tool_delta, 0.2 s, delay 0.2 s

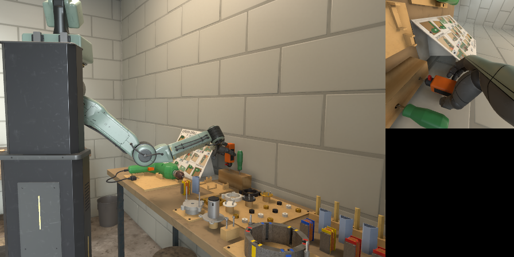R 199 263 1458, 73 47 49, -56 0 83, 63, tips 19 15 149, 31 97 150, 8 97 150, -14 49 79. Base. Camera 431, 0 9 100, 100 -1 0

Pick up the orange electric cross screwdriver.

R499500501500500500496t500503500i500497500m500497500r500500500 B500500500
